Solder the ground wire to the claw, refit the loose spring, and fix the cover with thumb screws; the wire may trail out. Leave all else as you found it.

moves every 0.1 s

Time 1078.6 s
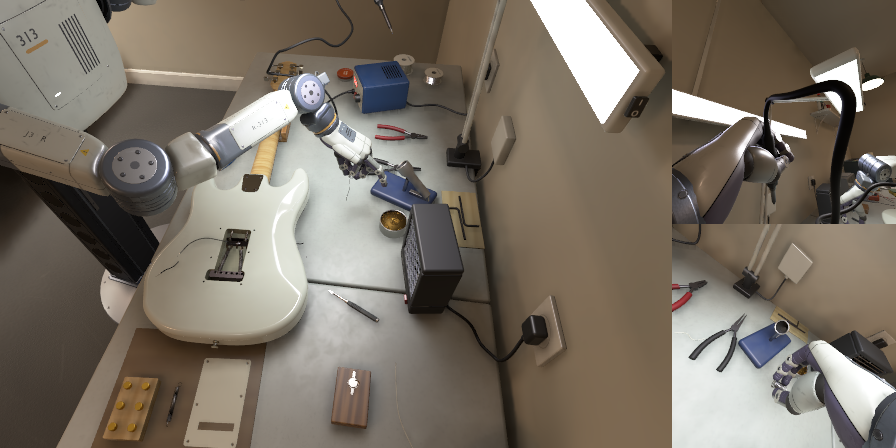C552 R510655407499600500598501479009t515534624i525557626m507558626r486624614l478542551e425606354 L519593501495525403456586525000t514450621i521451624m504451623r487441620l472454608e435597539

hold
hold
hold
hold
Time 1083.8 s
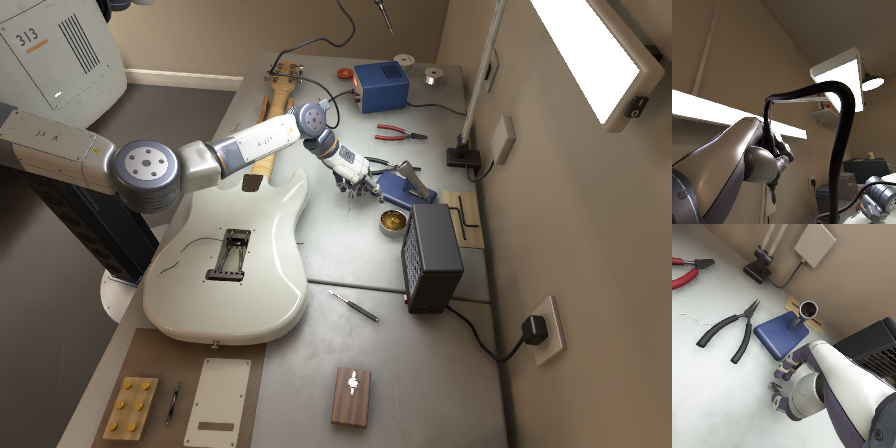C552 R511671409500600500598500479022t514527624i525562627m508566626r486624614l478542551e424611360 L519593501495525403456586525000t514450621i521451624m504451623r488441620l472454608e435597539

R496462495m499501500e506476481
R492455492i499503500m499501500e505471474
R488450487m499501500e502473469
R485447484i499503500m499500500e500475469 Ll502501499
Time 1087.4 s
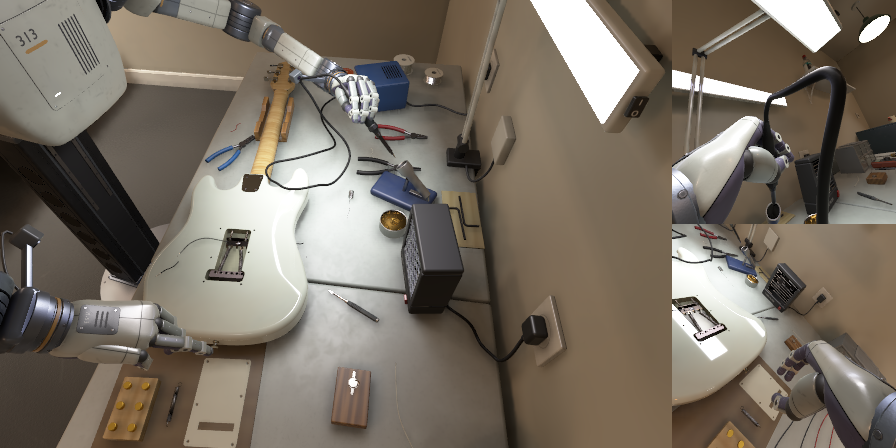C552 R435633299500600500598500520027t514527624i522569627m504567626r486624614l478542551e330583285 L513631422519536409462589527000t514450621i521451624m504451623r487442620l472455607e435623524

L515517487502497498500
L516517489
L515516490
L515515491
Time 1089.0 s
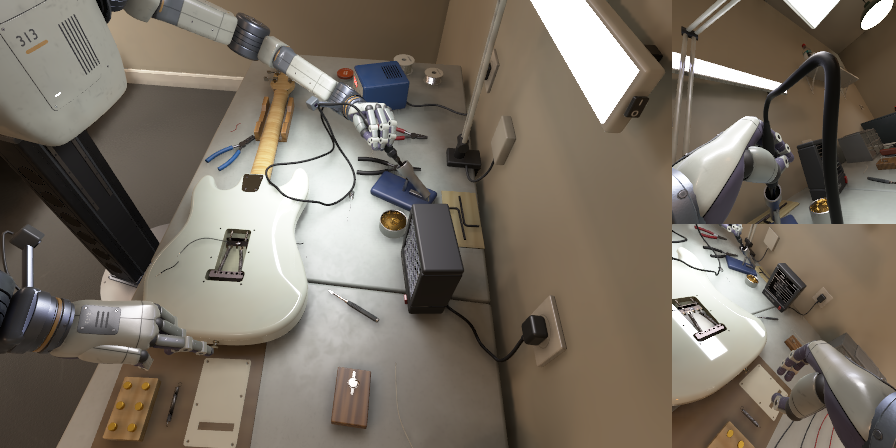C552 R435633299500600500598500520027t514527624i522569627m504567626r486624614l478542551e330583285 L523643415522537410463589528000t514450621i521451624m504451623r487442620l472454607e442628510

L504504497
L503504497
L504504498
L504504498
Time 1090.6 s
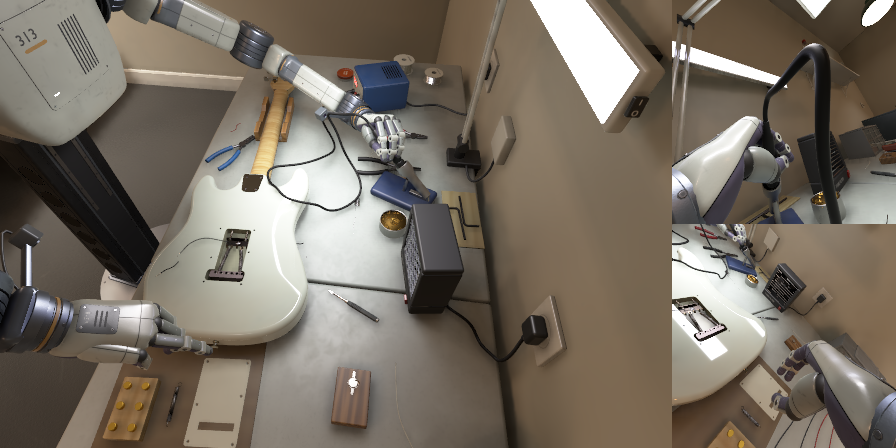C552 R435633299500600500598500520027t514527624i522569627m504567626r486624614l478542551e330583285 L528648411522537410463589528000t514450621i521451624m504451623r488441620l472454607e445629501

L501501500
hold
hold
R500500500
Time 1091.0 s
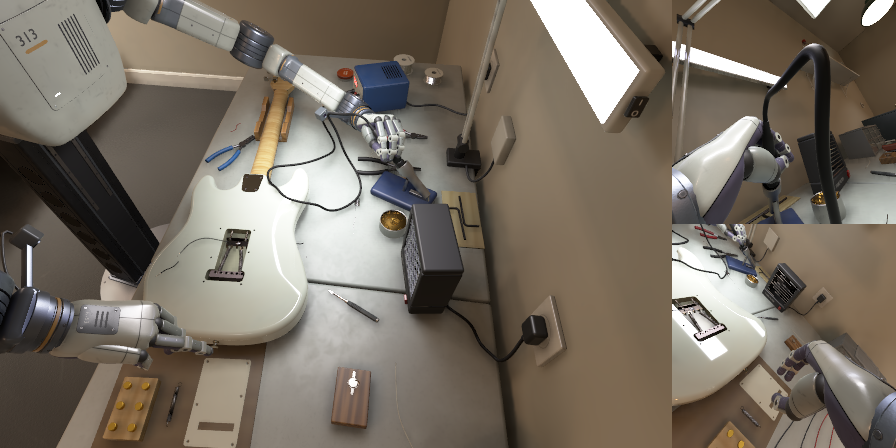C552 R435633299500600500598500520027t514527624i522569627m504567626r486624614l478542551e330583285 L528648411522537410463589528000t514450621i521451624m504451623r488441620l472454607e445629501

Lt511472483i498519490r500507497
Lt505488494i499508496m500503498r500503499
Lt500501500i500499500m500499500r500499500l500499500
Lt499504499i501497500m500497500r501497500l499498500
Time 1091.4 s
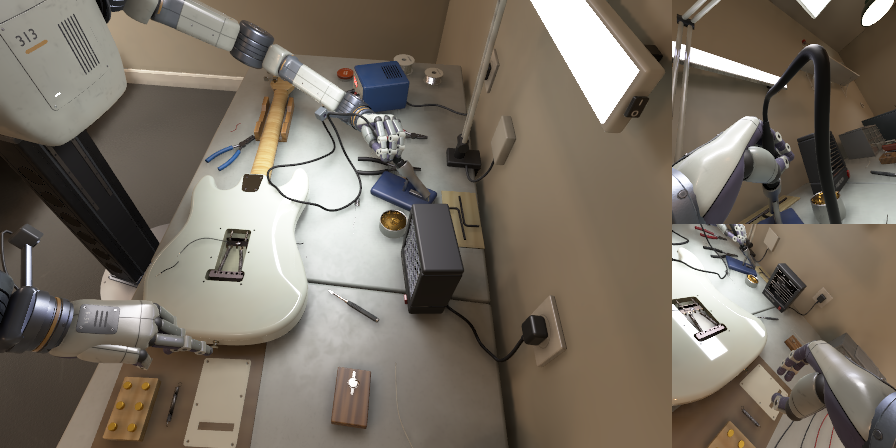C552 R435633299500600500598500520027t514527624i522569627m504567626r486624614l478542551e330582285 L528648411522537410463589528000t514451621i522448625m504451623r487441620l472454607e445629501

Lt499506500i501496500m499495501r500496500l499497500
Lt499521502i502486501m499485502r500485501l499479502
Lt499539503i500476502m498473503r500477501l500471502
Lt500531502i500479501m500478501r500483501l501474501
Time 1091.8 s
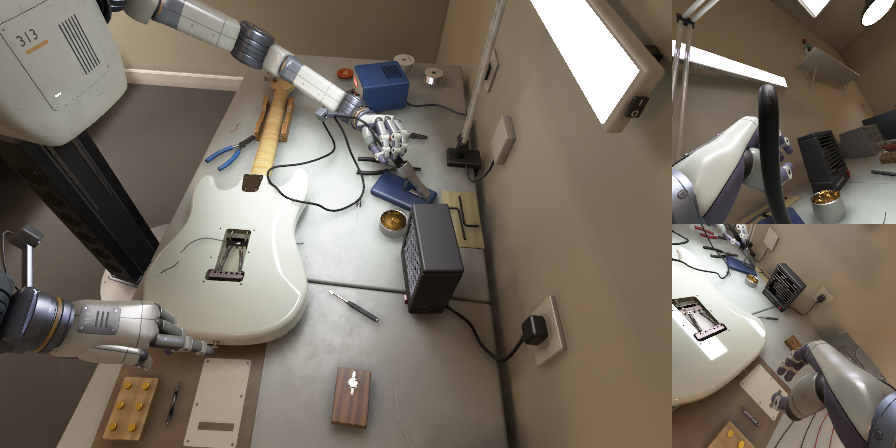C552 R435633299500600500598500520027t514527624i522569627m504567626r486624614l478542551e330582285 L529648411522537410463589528022t513471623i524433626m503435625r488425621l470434610e445629501

Lt501515501i498488500m501486500r500495500l500487500
Lt501502501r500503500l502494499
Lr500503500
hold
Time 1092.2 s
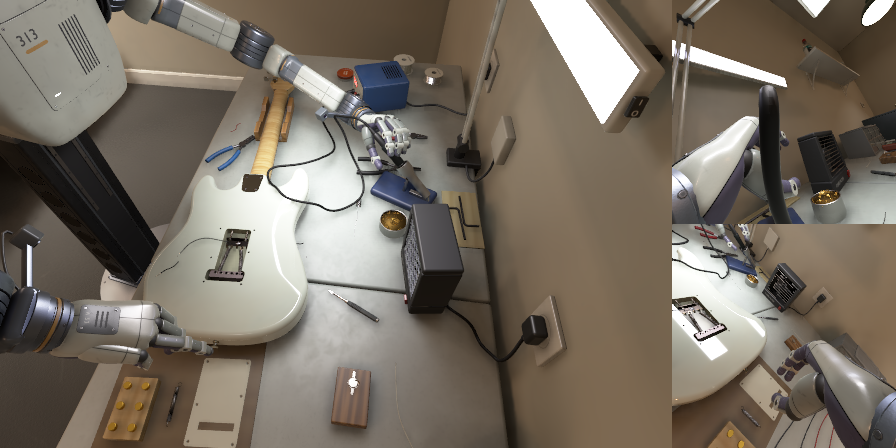C552 R435633299500600500598500520027t514527624i522569627m504567626r486624614l478542551e330582285 L529648411522537410463589528050t514486624i522421626m504421625r488421622l472420609e445629501

Lt501499501i499501500m500501500
Li499501499
hold
hold
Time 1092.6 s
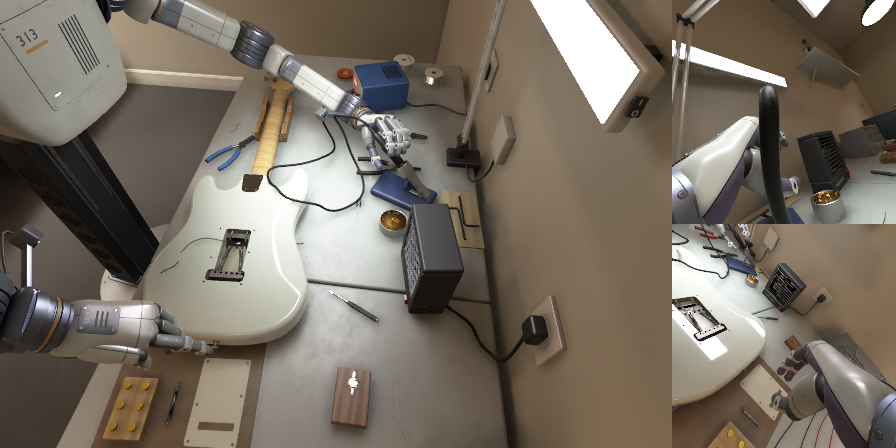C552 R435633299500600500598500520027t514527624i522569627m504567626r486624614l478542551e330582285 L529648411522537410463589528048t515485625i521422625m504422625r488421622l473420609e445629501

hold
hold
hold
hold
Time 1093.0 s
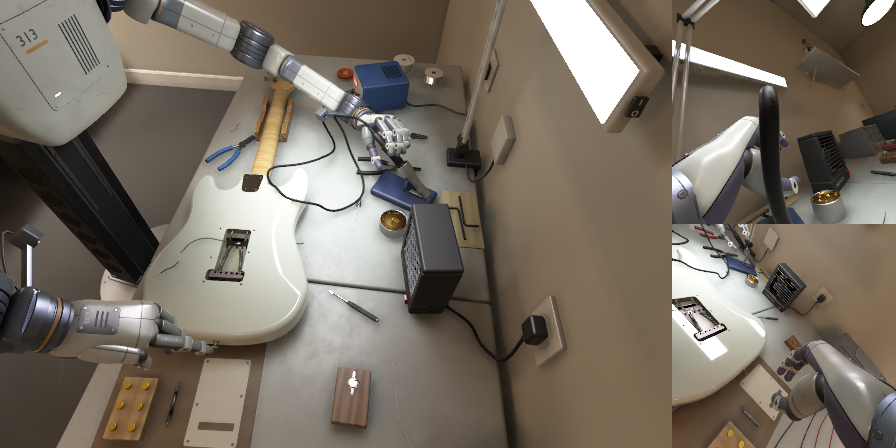C552 R435633299500600500598500520027t514527624i522569627m504567626r486624614l478542551e330582285 L529648411522537410463589528048t515485625i521422625m504422625r488421622l473420609e445629501

hold
L500497506
L500493513
L500490521
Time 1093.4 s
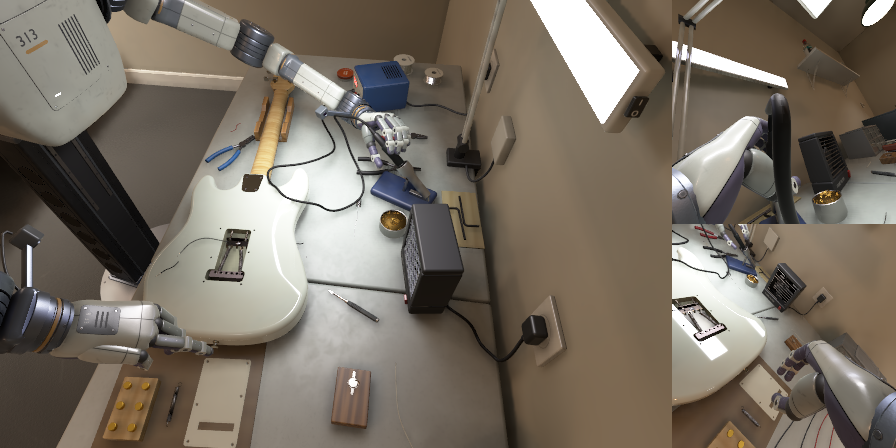C552 R435633299500600500598500520027t514527624i522569627m504567626r486624614l478542551e330582285 L529647413522537410463589528048t515485625i521422625m504422625r488421622l473420609e445629503

L499488524
L499487524
L499486524
L499485523
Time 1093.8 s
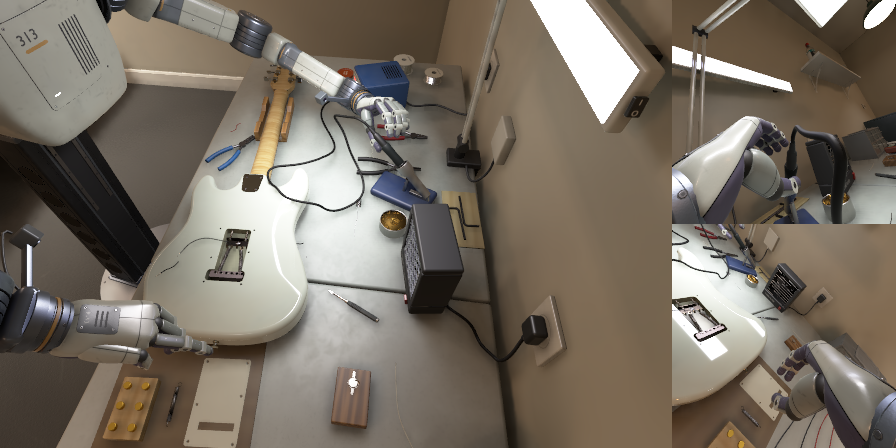C552 R435633299500600500598500520027t514527624i522569627m504567626r486624614l478542551e330582285 L529642422523537410463589528048t515485625i521422625m504422625r488421622l473420609e443626510

L498481521
L497472515
L496461509
L495452505
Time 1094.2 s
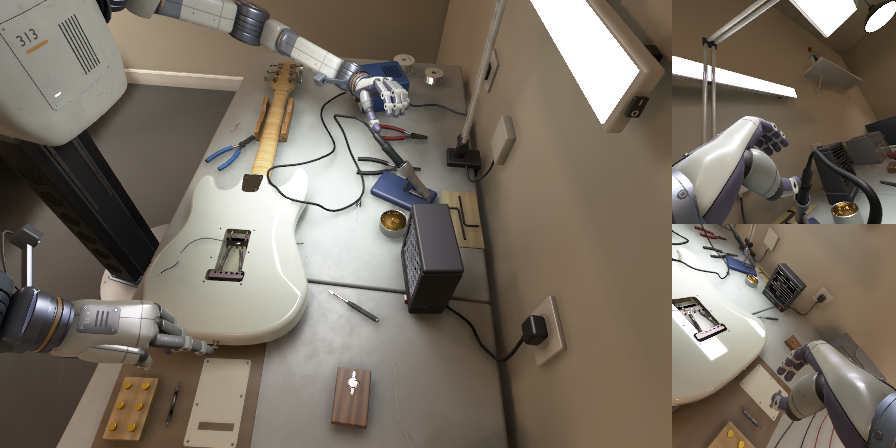C552 R435633299500600500598500520027t514527624i522569627m504567626r486624614l478542551e330582285 L528633428522537410463589528048t515485625i521422625m504422625r488421622l473420609e442621518

L494448503
L494450503
L494455502
L496470502
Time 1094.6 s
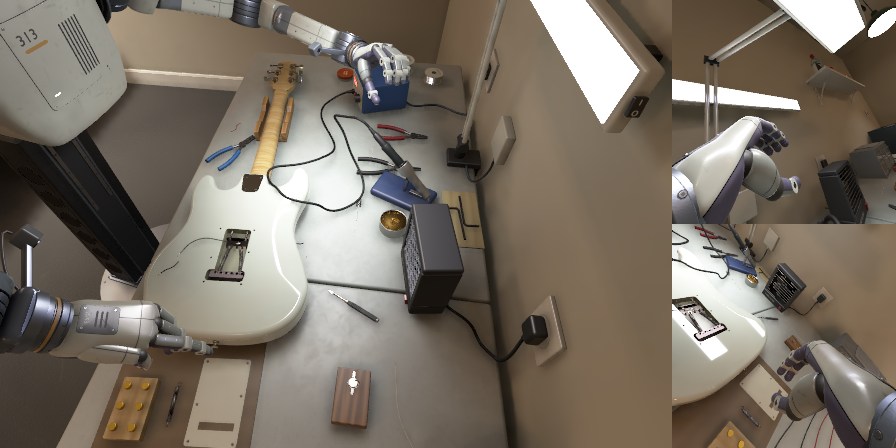C552 R435633299500600500598500520027t514527624i522569627m504567626r486624614l478542551e330582285 L525614429522537410463589528048t515485625i521422625m504422625r488421622l473420609e441613525

hold
hold
hold
hold
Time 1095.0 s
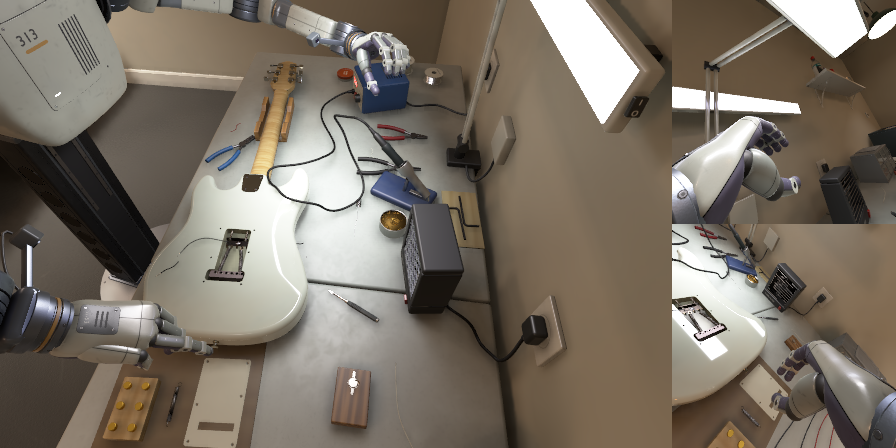C552 R435633299500600500598500520027t514527624i522569627m504567626r486624614l478542551e330582285 L525611430522537410463589528048t515485625i521422625m504422625r488421622l473420609e441611526

Lt510495500i500492500m500497501
Lt536478495i502476498m500483502r499491501l499497500
Lt551455481i504454487m500461499r498476500l496487497
Lt541439464i505452479m501444487r496449487l492476491
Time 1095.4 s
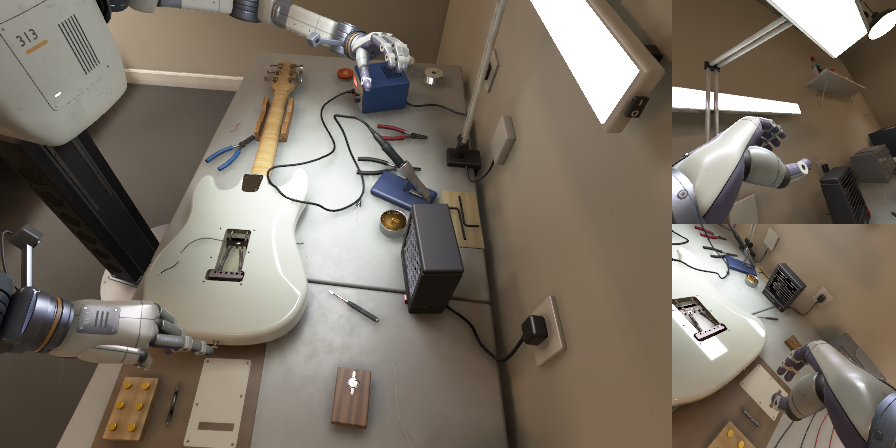C552 R435633299500600500598500520027t514527624i522569627m504567626r486624614l478542551e330582285 L525611430522537410463589528050t552464620i523395622m504402628r487410623l471415608e441611526

Lt506434455i504463476m501447476r496449478l490467482
Lt487453466i502481484r497463477
Lt489480485i500494494m500491492r499490492
Lt493496500i500502502m500505505r500500499l499494494
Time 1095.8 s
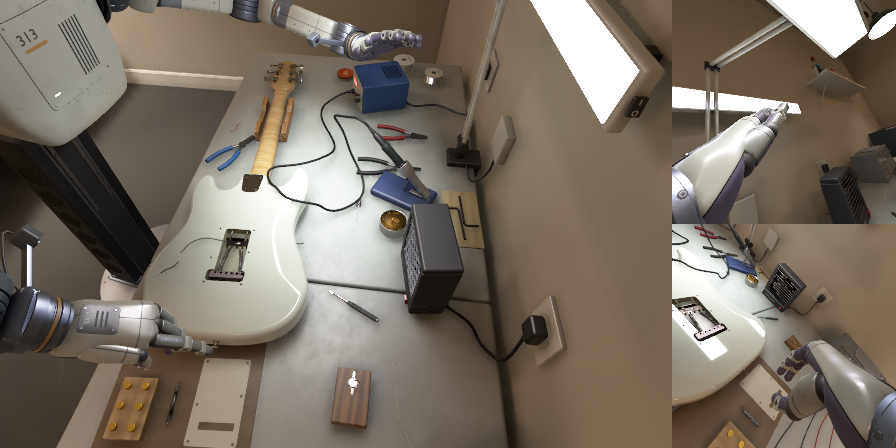C552 R435633299500600500598500520027t514527624i522569627m504567626r486624614l478542551e330582285 L525611430522537410463589528029t560398574i527358599m504351606r482358601l462382591e441611526

Lt496506509i502507507m500542521r501520514l499501501
Lt490513515i502519516m500591504r504570515l504534515
Lt481519515i502523517m501595462r507598479l513574501
Lt478515509i501518511m501558439r506575445l516574467
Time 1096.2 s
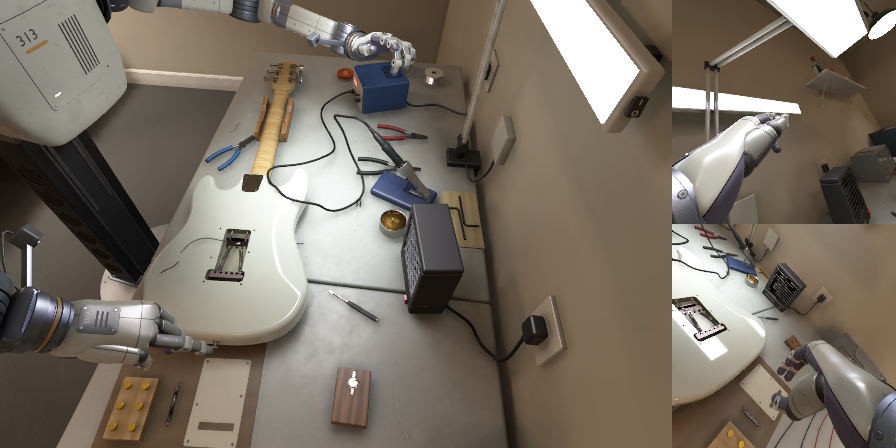C552 R435633299500600500598500520027t514527624i522569627m504567626r486624614l478542551e330582285 L525611430522537410463589528000t548411591i529377615m505444610r487434615l472421604e441611526

Lt484510504i501511506m501516455r503530448l506543453
Lt492504501i500507503l506509470
Lt499503501m500500495r500500493l503499487
Lr500499495l501499494
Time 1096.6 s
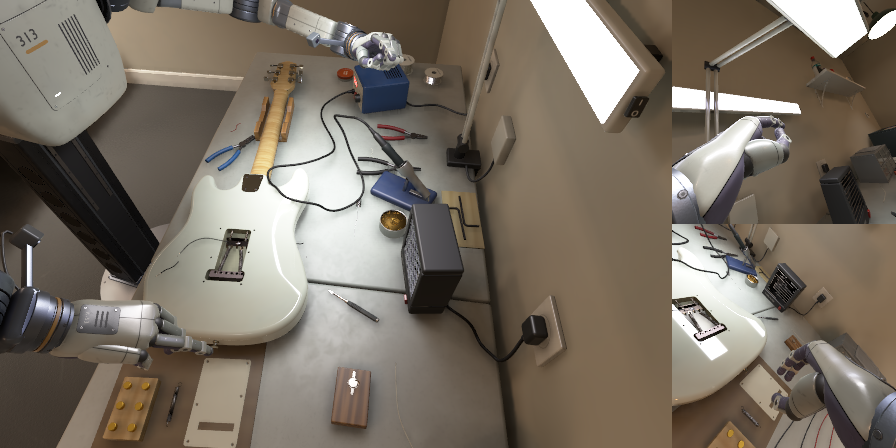C552 R435633299500600500598500520027t514527624i522569627m504567626r486624614l478542551e330582285 L525611430522537410463589528000t532420594i529389621m506460565r490464563l478463558e441611526

L500500500500500501500
L500503502501499502500t500501500
L500507504504497504500
L500512507506494506500
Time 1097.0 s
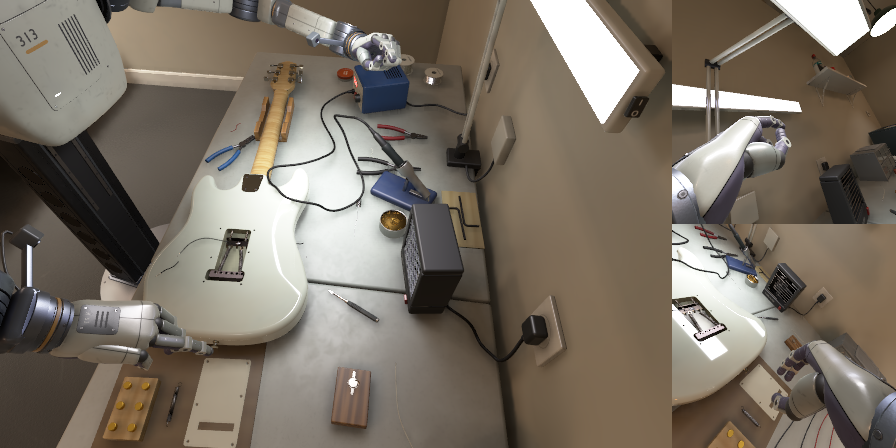C552 R435633299500600500598500520027t514527624i522569627m504567626r486624614l478542551e330582285 L525612430523539411461587529000t533422594i529390621m505460564r490463559l478463554e441610527

L499516511509492508500
L497521515510489510500
L496525520512487512500
L493529525514484513500
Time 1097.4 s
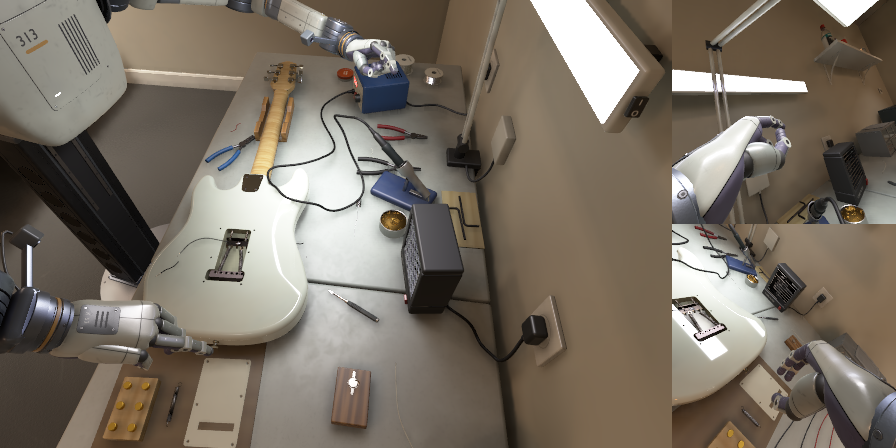C552 R435633299500600500598500520027t514527624i522569627m504567626r486624614l478542551e330582285 L525620436528553420447578533000t533422594i529390621m505460564r490463559l478463554e437606534

L490532532515481514500
L485534538516479514500
L480535545516477514500
L476533551516475514500e473473525
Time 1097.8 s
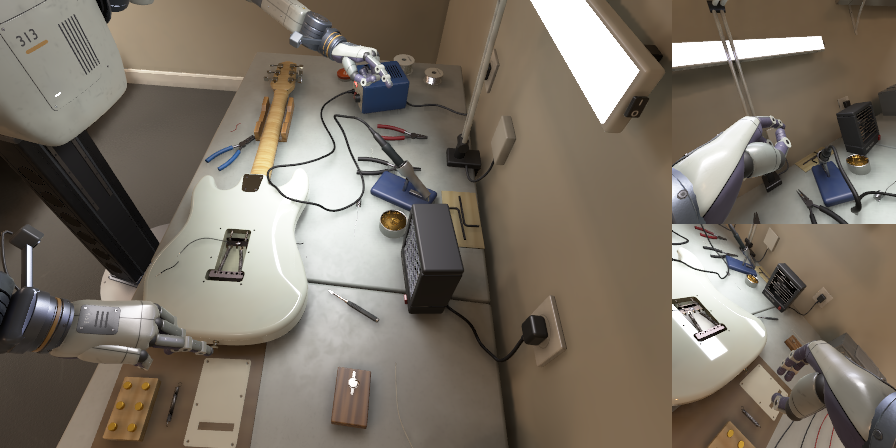C552 R435633299500600500598500520027t514527624i522569627m504567626r486624614l478542551e330582285 L520633450535573441426560530000t533422594i529390621m505460564r490463559l478463554e429599543

L471529555515474512500e472472523
L467525558515473511500e472470521
L462522558515474510500e471470520
L460516557514475508500
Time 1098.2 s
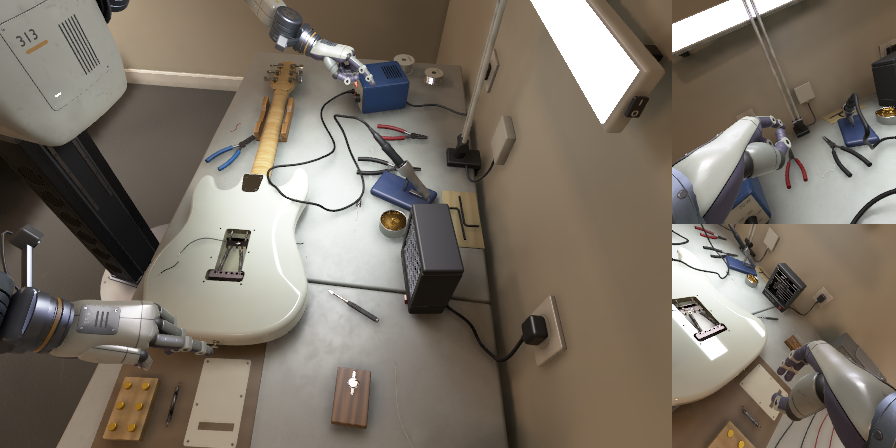C552 R435633299500600500598500520027t514527624i522569627m504567626r486624614l478542551e330583285 L509643472539587469411544512000t533422594i529390621m505460564r490463559l478463554e418588552

L459510555513476507500
L459506550512477505500
L461502544511479504500
L465500538509482503500
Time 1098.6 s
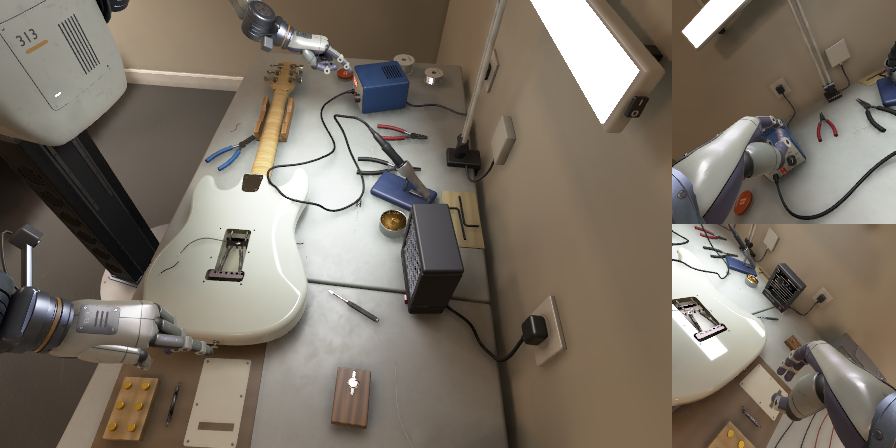C552 R435633299500600500598500520027t514527624i522569627m504567626r486624614l478542551e330582285 L494646492539592494408538491000t533422594i529390621m505460564r490463559l478463554e409579556

L471497531507486502500
L477497523506490501500
L484498515504493501500
L492499507502496501500
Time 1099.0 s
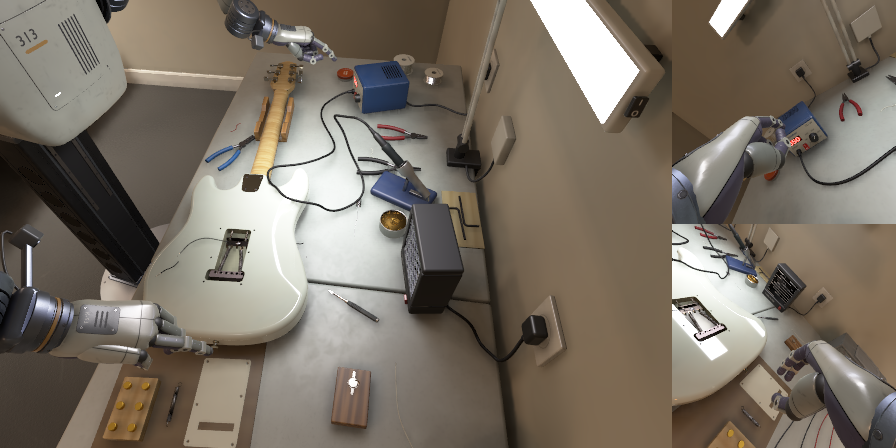C552 R435633299500600500598500520027t514527624i522569627m504567626r486624614l478542551e330582285 L484645503537593507410538480000t533422594i529390621m505460564r490463559l478463554e403573558

L498500502
hold
hold
L503510501
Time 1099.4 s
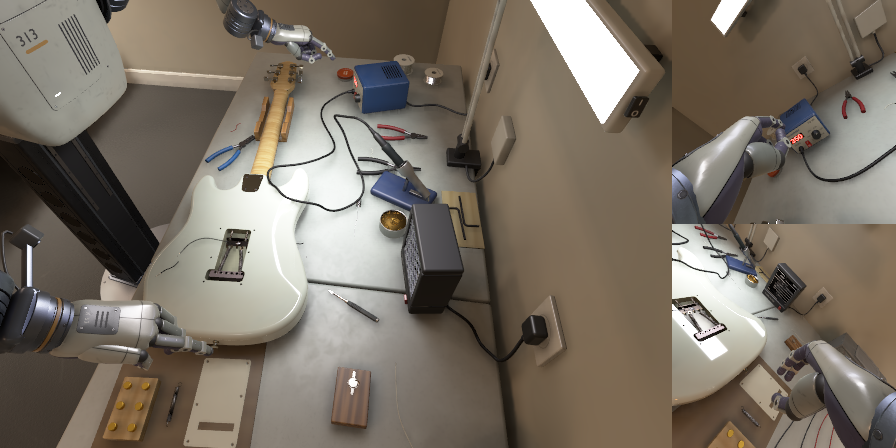C552 R435633299500600500598500520027t514527624i522569627m504567626r486624614l478542551e330582285 L484645503536593508410537479000t533422594i529390621m505460564r490463559l478463554e403573558

L506521502
L509536504500501500500
L512545505
L513551506500502500500
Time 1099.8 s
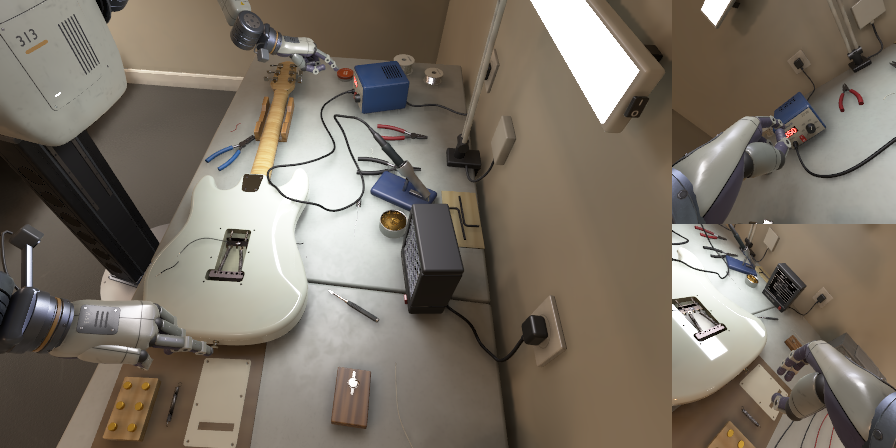C552 R435633299500600500598500520027t514527624i522569627m504567626r486624614l478542551e330582285 L487656505537593508410537479000t533422594i529390621m505460564r490463559l478463554e408579556

L512550505
L511545505
L509536504500501500500
L505521502
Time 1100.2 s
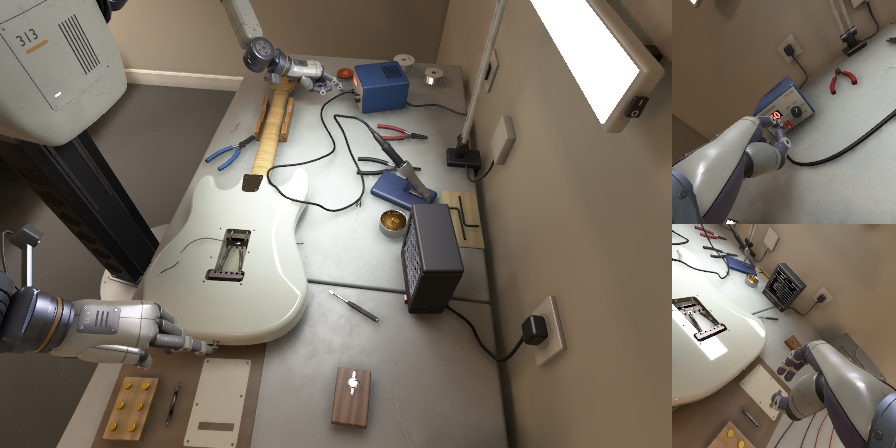C552 R435633299500600500598500520027t514527624i522569627m504567626r486624614l478542551e330582285 L491673506536593507409537481000t533422594i529390621m505460564r490463559l478463554e414588554

L502509501
hold
hold
hold
